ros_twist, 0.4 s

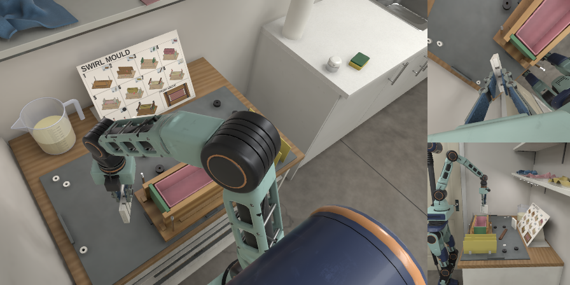R 430 145 212, 1 1 -100, -55 -83 -2, 15. Base. Camera -1 222 1052, 42 -39 -82, -60 -80 8

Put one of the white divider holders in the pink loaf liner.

twist: {linear: {x: -0.033, y: -0.195, z: 0.091}, angular: {x: 0.00, y: -0.01, z: 0.96}}
gripper: {position: 0.001}
cmd_vel: {linear: {x: 0.000, y: 0.000}, angular: {z: 0.000}}
